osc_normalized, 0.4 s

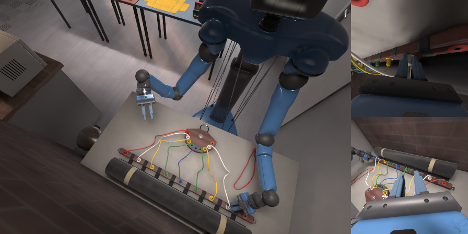R 511 -371 305, 74 52 -42, 57 -82 0, 27. L 707 226 49, 49 -52 -71, 74 68 1, 15. Base. Camera 774 -72 1080, -38 -20 -90, -44 90 -1

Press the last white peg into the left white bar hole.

[0.000, 0.000, 0.000, 0.000, 0.000, 0.000, 0.43, 0.003, 0.003, 0.060, -0.023, -0.020, -0.063, 1.00, 0.000, 0.000, 0.000]
